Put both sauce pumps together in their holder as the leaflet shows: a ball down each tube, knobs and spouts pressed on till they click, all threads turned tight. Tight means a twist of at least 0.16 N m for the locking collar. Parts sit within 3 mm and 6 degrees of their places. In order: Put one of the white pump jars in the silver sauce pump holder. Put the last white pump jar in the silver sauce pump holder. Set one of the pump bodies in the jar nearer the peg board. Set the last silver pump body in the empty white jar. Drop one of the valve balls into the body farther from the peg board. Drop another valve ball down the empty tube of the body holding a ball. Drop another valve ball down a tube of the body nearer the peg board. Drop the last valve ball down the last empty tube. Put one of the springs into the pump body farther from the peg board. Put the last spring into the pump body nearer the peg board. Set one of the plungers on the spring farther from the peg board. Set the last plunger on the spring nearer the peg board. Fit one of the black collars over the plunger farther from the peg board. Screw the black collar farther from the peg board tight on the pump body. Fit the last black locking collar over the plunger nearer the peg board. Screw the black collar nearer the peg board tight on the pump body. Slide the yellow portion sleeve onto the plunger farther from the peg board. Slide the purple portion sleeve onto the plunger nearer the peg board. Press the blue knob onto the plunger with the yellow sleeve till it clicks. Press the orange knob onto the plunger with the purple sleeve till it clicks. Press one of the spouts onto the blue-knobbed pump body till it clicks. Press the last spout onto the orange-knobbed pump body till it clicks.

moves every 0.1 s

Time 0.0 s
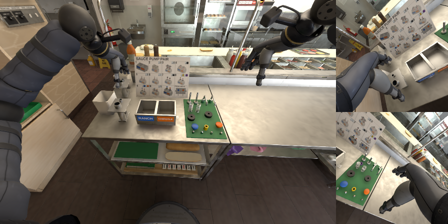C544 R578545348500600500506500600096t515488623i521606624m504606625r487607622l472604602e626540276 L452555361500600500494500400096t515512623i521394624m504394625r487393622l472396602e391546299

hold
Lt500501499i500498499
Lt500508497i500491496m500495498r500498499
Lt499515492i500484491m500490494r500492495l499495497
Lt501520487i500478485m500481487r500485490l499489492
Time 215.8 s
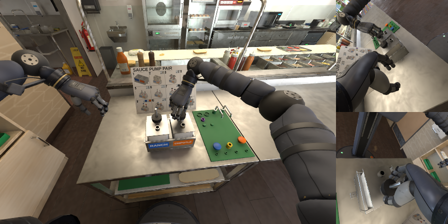C544 R517594344500600499438499422051t515513625i524580626m506580625r490540566l479539559e582551309 L426578331500600500400500496044t515483624i523424626m506423625r490460566l479461559e368546266

hold
hold
hold
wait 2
R500500501
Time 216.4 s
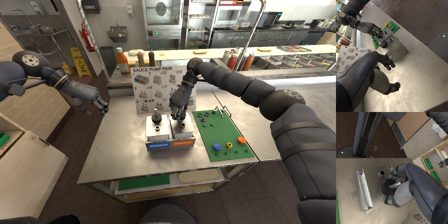C544 R517595344500600500438500422051t515513625i524580626m506580625r490540566l479539559e582550309 L426578331500600500400500496044t515483624i523424626m506423625r490460566l479461559e367546265

hold
hold
hold
R501500500501501500500t500505500i500495500m500496501
R501500500501503500500
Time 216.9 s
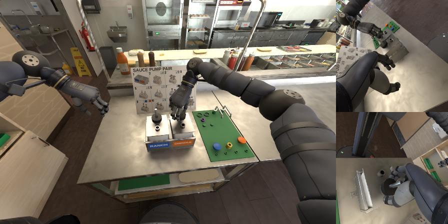C544 R517595344500600500437500422050t515514625i524579626m506579625r490540566l479539559e582550309 L426578331500600500400500496044t515483624i523424626m506423625r490460566l479461559e368546265

R500500499500504500500t500505500i500495500m500495500
R500500499500505500500t500500499i500499500m500499500
R500500500500512500500t501511498i500494499m500495498r500500499l500500499
R500500500500522501500t502522496i499490498m500490497r500500497l501500497
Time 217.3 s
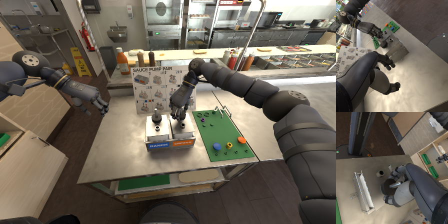C544 R517595344501600500429501430045t515516624i524576626m506576626r490540566l478539559e586551308 L426578331500600500400500496044t515483624i523424626m506423625r490460566l479461559e368546265

R501500500500535501500t503530493i498485497m500486496e533500486
R501500500500545500500i498486497r500500497
R501500499500549500500t503529493i498485497m499485496r500500497l501500498e539490478
R501500499500549500500l500500498
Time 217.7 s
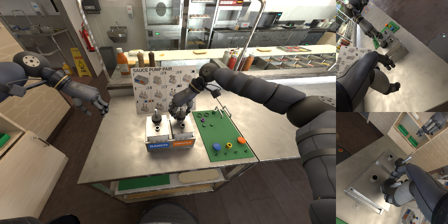C544 R517595344501600500401501485042t514519624i524575625m506576625r490540562l479539556e600549301 L426579331500600500400500496044t515483624i523424626m506423625r490460566l479461559e367546265

R500500499500545501500t503528493r500500497l500500498e524472482
R499500499501541501500t503526493i498486497m500486496r500500497l500500498e512456486
R500500499501538500500t503523495i499488498m500488497l500501498e501449489
R500500500500535500500t503522495i499489498m500489497r500501498l500501498
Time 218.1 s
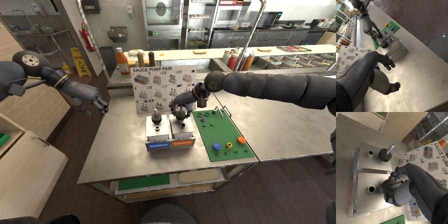C544 R517595344500600500409500541041t514518624i524575625m506575625r491540559l479539554e606532295 L426578331500600500400500496044t515483624i523424626m506423625r490460566l479461559e367546265

R500500500500534500500t503521495m500489497
R500500499500535500500t503520496m500490497r499501498l500501499
R500500500500536500500i499490498l500501499
R500500500500538500500t504521496i498489498m500489497r499501499
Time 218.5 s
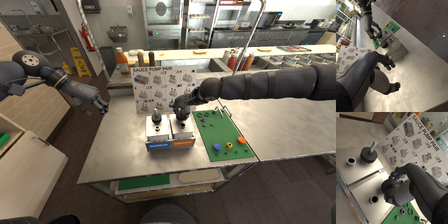C544 R517595344500600500448500585042t514518624i524575625m506576625r490541557l478541552e602523295 L426578331500600500400500496044t515483624i523424626m506423625r490460566l479461559e367546265

R500500500500543499500r500502499l500501499
R499500500500548499500
R499500500500550499500e458493518
R499500500500550499500
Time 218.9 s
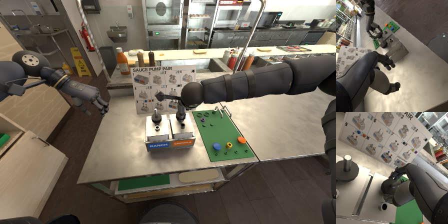C544 R517595344499600499515501599042t515518624i524575626m506575625r490543556l478542551e589520301 L426578331500600500400500496044t515483624i523424626m506423625r490460566l479461559e367546265

R499500500500550499500t503522495i499488498e453498516
R500500500500550499500
R499500500500542498500
R499500500499531498500
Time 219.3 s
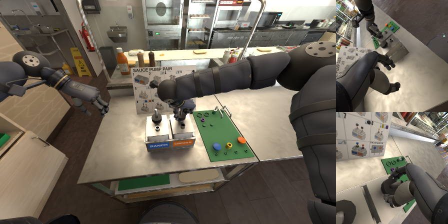C544 R517595344499600500576500565042t515518624i524575626m506575625r490543556l478542551e572521307 L426579331500600500400500496044t515483624i523424626m506423625r490460566l479461559e368546265

R500500500499518499500
hold
hold
R500500500500502500500t502519496i499490498m499491497
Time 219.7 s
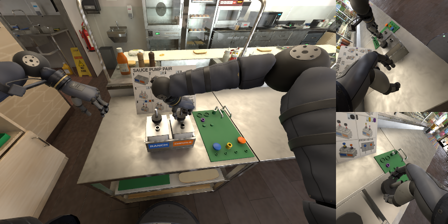C544 R517595344500600500585500553042t516518624i524575626m506575625r490543556l478542551e568523308 L426579331500600500400500496044t515483624i523424626m506423625r490460566l479461559e367546265

R500500500500504500500t501508499i499496499m500496499
R500500500500504500500t500499500i500501500m500501500
R499500500500501500500t500498500i500502500m500502500
R500500500500491500500t500497500i500503500m500503500e503496498
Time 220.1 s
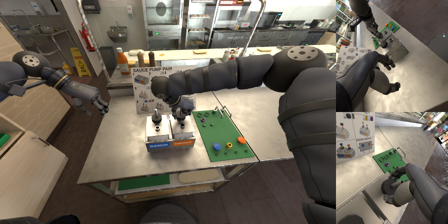C544 R517595344500600500587500549046t515516624i524577626m506577625r490543556l478542551e567523308 L426579331500600500400500496044t515483624i523424626m506423625r490460566l479461559e367546265

R500500500500478500500t500497500i500504500m500504500
R501499499500464500500t500497500i500503500
R501499499500454500500m500501500r500499502l500499502e536493489
R501500500500450500500r500499504l500499503
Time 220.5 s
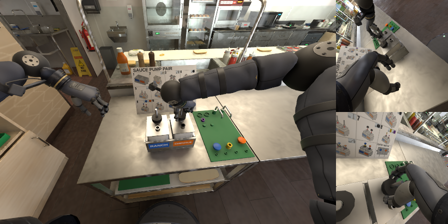C544 R517595344500600499552500585052t515513624i524580626m506581625r490542556l478542551e578520305 L426578331500600500400500496044t515483624i523424626m506423625r490460566l479461559e368546265

R501500500500449500500t500501500r500497505l501498506e545503485
R500500500500448501500t500501500r500499506l500499504e546505482
R500499500500449501500r500500504l500500503
R501499500501455501500r500501503l500500502e532506484
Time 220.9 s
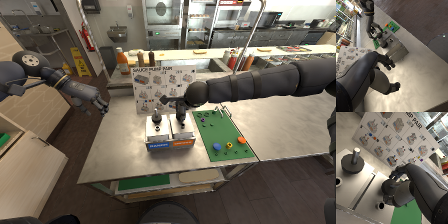C544 R517595344501600499477501597051t515514624i524580626m506580625r490540563l478540557e597522298 L426578331500600500400500496044t515483624i523424626m506423625r490460566l479461559e367546265

R501500500500461501500r500500502e522501487
R501500500500464501500r500500502
R500500501500466501500l501500501
R500500501500468501500r500500501
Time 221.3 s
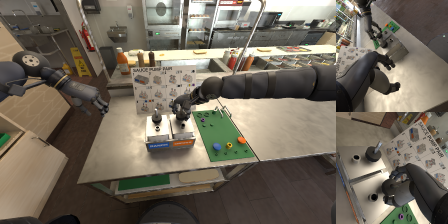C544 R517595344501600500428500569051t515514624i524580626m506580625r490541565l478540558e604525294 L426579331500600500400500496044t515483624i523424626m506423625r490460566l479461559e368546265

R500500501500468500500e510532503
R501500501500464500500l500499501e506549508
R501500500500461500500e498553511
R501501500500458500500
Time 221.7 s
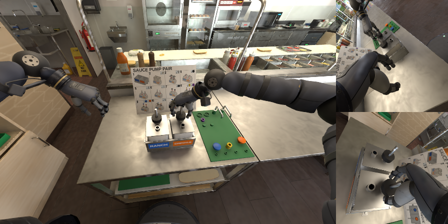C544 R517595344500600500405501530051t515514624i524580626m506580625r490541566l479539559e606543297 L426578331500600500400500496044t515483624i523424626m506423625r490460566l479461559e367546265

R500501500500453500500
R499500500500450500500
R499500500500449500500
R500500501500453500500
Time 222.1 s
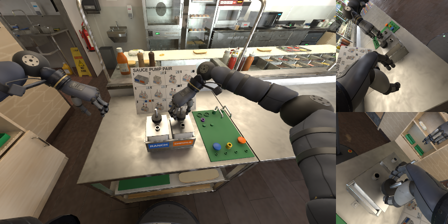C544 R517595344500600500413500451051t515514624i524580626m506580625r490541566l479539559e593551305 L426578331500600500400500496044t515483624i523424626m506423625r490460566l479461559e367546265

R500500500500463500500e466495514
R500500500501476499500
hold
R500500500500498499500
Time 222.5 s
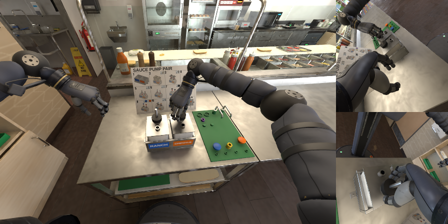C544 R517595344499600500437500422051t515514624i524580626m506580625r490541566l479539559e583550309 L426578331500600500400500496044t515483624i523424626m506423625r490460566l479461559e368546265

hold
hold
R500500500500501499500t500505500i500495500m500495500
R500500500501503500500
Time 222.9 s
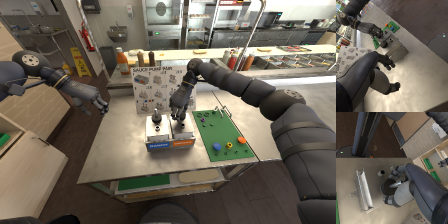C544 R517595344500600500437500422050t515514624i524579626m506579625r490541566l479539559e582550309 L426578331500600500400500496044t515483624i523424626m506423625r490460566l479461559e367546265

R500500500501504500500t500505500i500495500m500495500
R501500500500505500500m500498499
R501500500500512500500t501515498i499493499m500494498r500500498l500500498e512497497
R501500500500522500500t503526494i498488497m500488496r500500497l501500497
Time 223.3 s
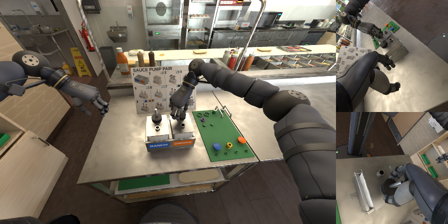C544 R517595344500600500429500430044t514517625i524576626m506576625r490541565l479539559e586550308 L426578331500600500400500496044t515483624i523424626m506423625r490460566l479461559e368546265

R501500500500535500500t503529492i498486497m500487496
R501500499500545500500t504529492i498484497m499485496r500500497l501501497e539495481
R501500499500549501500r500500497
R500500499500549501500l500500498e533483479
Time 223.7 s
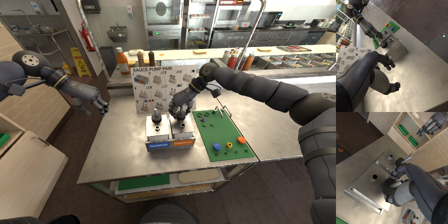C544 R517595344501600500403501476041t514519624i524576625m506575625r490540562l479540556e600547301 L426578331500600500400500496044t515483624i523424626m506423625r490460566l479461559e367546265

R500500499500545500500t504527493m500486496r500500497l500500498e524474482
R500500499500540500500t504525494i499486497m500488497l500500498
R500500499501537500500t504522495i499487498m500490498r500501497l500501498e507471490
R500500499501535500500t503520496i499489498l500501498
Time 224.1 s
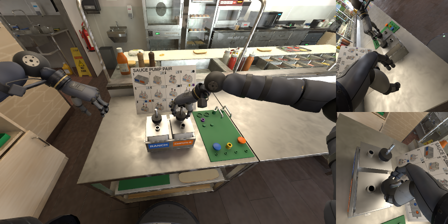C544 R517596344500600500412500547041t514519624i524576625m506575625r490541559l479540553e607536295 L426579331500600500400500496044t515483624i523424626m506423625r490460566l479461559e367546265

R500500499500534500500t503519496m500491498e495473497
R499500499500536500500t503517496i498489498r499501498l500501499
R500500499500538499500t504517497i498490498m500492498l500501499
R500500500500540499500e479487510
